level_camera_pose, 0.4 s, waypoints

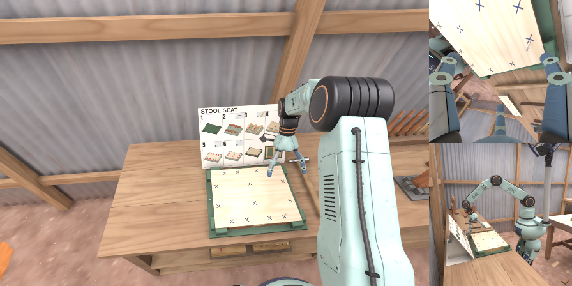R 286 649 447, 4 90 -42, 83 21 52, 142, tips 0 -82 146, 71 41 147, -71 41 146. Base. Head -5 48. Camera 1564, 0 74 67, 100 0 0
R571662362504590458583521552142t500500500i500500500m500500500 B500500500 E500500

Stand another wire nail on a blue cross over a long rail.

R572662362504590458582521552142t500501500 B500513500
